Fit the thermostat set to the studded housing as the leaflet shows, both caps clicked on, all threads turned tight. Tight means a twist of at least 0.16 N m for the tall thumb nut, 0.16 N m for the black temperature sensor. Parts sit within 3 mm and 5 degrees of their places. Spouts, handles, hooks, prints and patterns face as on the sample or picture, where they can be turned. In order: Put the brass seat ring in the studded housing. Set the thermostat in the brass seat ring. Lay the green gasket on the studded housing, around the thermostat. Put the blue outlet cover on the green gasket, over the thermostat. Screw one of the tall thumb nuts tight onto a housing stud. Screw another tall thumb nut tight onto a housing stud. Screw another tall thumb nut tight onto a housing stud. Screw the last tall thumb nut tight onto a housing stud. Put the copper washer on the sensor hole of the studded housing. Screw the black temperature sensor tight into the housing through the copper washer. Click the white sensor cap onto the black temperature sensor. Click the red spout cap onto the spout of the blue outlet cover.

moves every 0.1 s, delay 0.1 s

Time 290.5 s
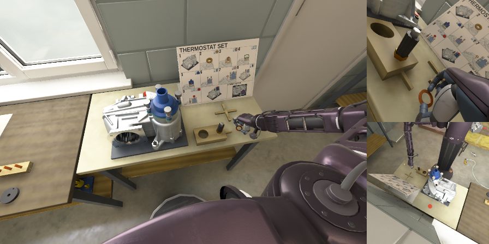C556 R569653341500600501450499586016t514519591i515558592m506538554r491535548l482534544e604557287 E480557

hold
R496494500500498500500
R492488501500496500500
R488481502500495500500
R486477502500493500500
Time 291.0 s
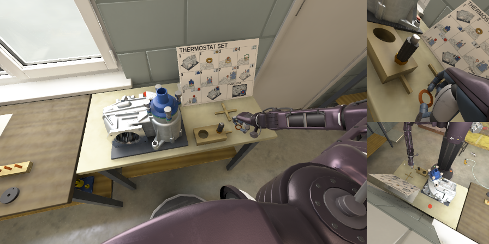C556 R567650342500600501446499584016t514519591i515558592m506538554r491535548l482534544e605556287 E480557

R484474502500491500500
R478467502499489499500
R471457503499486500500
R468452503500483500500
R468452503500483500500
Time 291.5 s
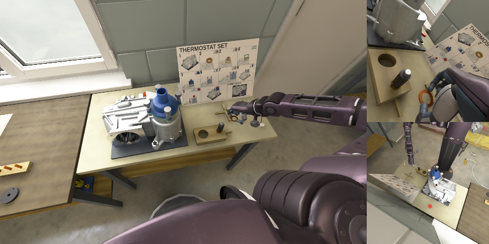C556 R557633343500600500432500573016t514519591i515558592m506538554r491535548l482534544e607554283 E480557

R468452503500483500500
R469452504500484500500
R469451504500484500500
R469452504499484500500
R469452504499484500500
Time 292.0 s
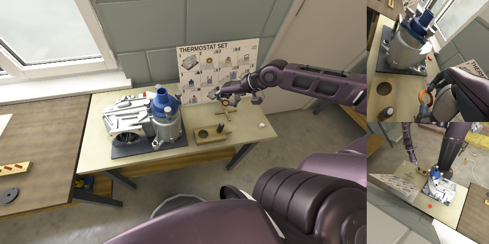C556 R541608345500600501413500550016t514519591i515558592m506538554r491535548l482534544e605550286 E480557

R469451504500484500500e487490522
R469452504500484500500e484491523
R469453504500484500500e481489525
R467456504500483500500e477482526
R464462504500482500500
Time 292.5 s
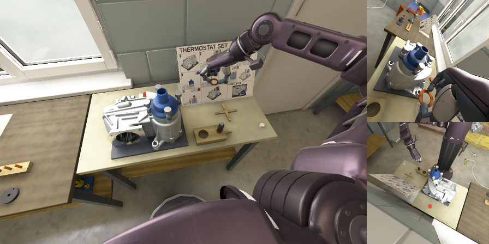C556 R526584348501600501403500523016t514519591i515558592m506538554r491535548l482534544e598543298 E480557

R461473505500481500500
R459486505500481500500
R459499505500481500500
R458508505500481500500
R457515505500481500500e458499525
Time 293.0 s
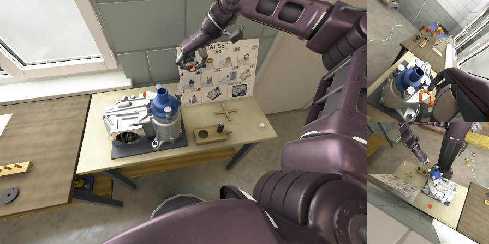C556 R506575351501600500401501489016t514519591i515558592m506538554r491535548l482534544e581536313 E480557

R457518506500481500500e455501523
R457519506500481500500e452506521
R457519505500481501500e450512519
R457519505500481501500e449513514
R457520505501481500500
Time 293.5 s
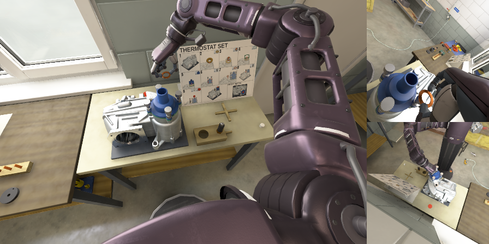C556 R484584354500600499410500456016t514519591i515558592m506538554r491535548l482534544e557538324 E480557

R458522504501481500500
R461525504501483500500
R472531503500488500500e452518498
R484536501501493500500
R495539500
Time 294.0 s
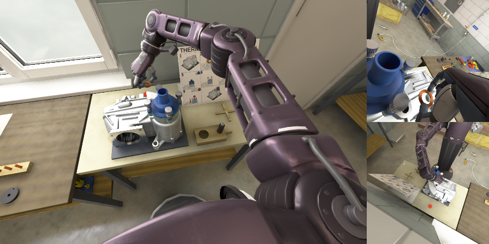C556 R467599356500600499426500433016t514519591i515558592m506538554r491535548l482534544e529548328 E480557

R499539500
R500531500
R499521499
R500510499
hold
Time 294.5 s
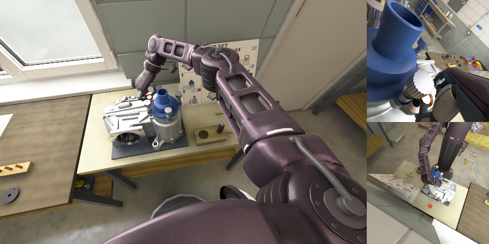C556 R466615357500600500427500432016t514519591i515558592m506538554r491535548l482534544e523558326 E480557

R500500499500500500500
hold
R499499498
R499501498
R499506498
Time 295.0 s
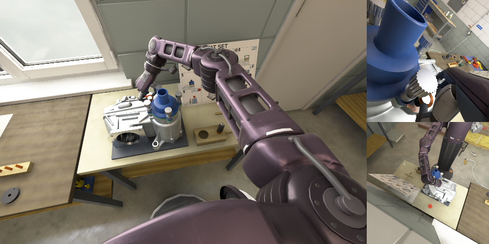C556 R466615357500600500427500432016t514519591i515558592m506538554r491535548l482534544e523559326 E480557

R499511498
R499513498
R499511498
R499509498
R500506499t499501500i500496499
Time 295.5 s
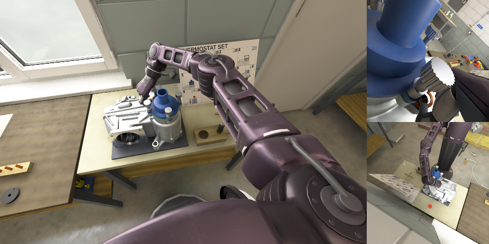C556 R465621356500600500427500432016t514519591i515558592m506538554r491535548l482534544e522562326 E480557

R500503499t500501500i500499500
Rt500498500i500502500
Rt500496499i500505500
Rt499494500i499507500m500500502r500500501l500500501
Rt499495500i499507500m500499504r500499504l500499503
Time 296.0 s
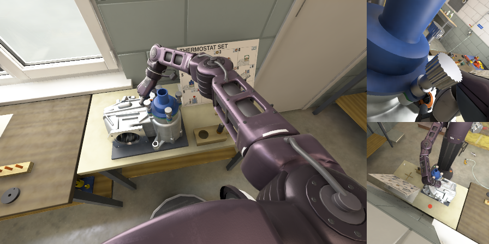C556 R465622356500600500427500432020t514517591i515560591m506538554r491535548l482534544e521563325 E480557

Ri498506500m500499506r500499503
Ri499501500m500499505
Rm500500504r500499504l501499504
Rt500503500i500497500m500500502l501500503
Rt500505499i500495499m500500498r500501500l501500500
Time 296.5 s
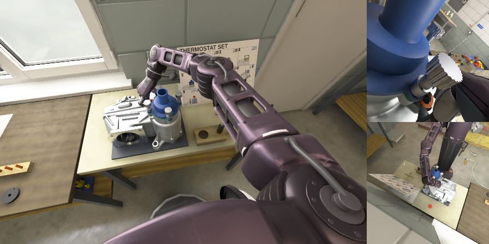C556 R465622356500600500427500432025t513513591i513565591m506537561r492534553l482533548e521563325 E480557

Rr500500497
Rt501500500i500501501m500500501r500500501l500500501
Rt501500500r500500502
R499494498
R499488498r500500501
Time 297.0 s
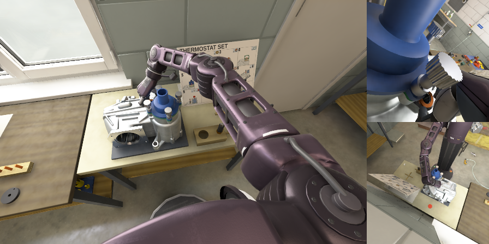C556 R465622356500600500427500432023t514514591i514563592m506537562r492534554l482533550e521563325 E480557

R500477499r500500501e507484504
R500468499t499500500e508479504
R499462499e506476503
R499462499
R499471498
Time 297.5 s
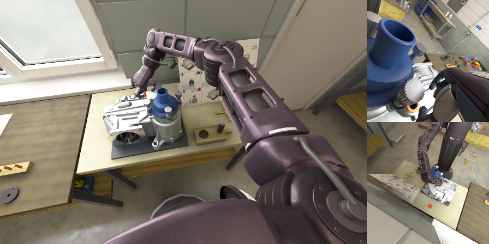C556 R465607356500600500427500432023t513515590i514564592m505537562r492534555l482533550e525554327 E480557

R500480498
R500490499
hold
hold
hold
hold
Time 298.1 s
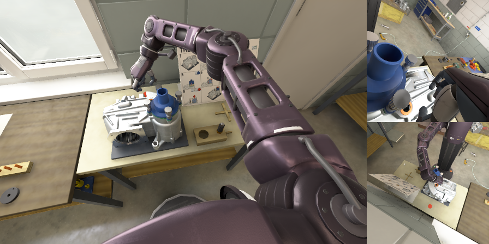C556 R465600356500600500427500432023t513515590i514564592m505537562r492534555l482533550e526549327 E480557

hold
R499499498
R499499497
hold
R500500499
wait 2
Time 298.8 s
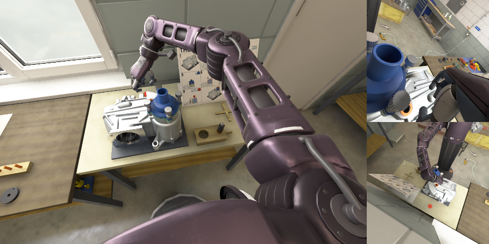C556 R465600356500600500427500432023t513515590i514564592m505537562r492534555l482533550e526549327 E480557

Rt500500501i500501501
Rt501497506i500505507m499501506
Rt501489512i501516512m499508526
Rt499482512i503524509m499532540
Rt499479507i504518505m501545535
Rt500485501i505509500m501540517
Rt500493499i504498501m501522503
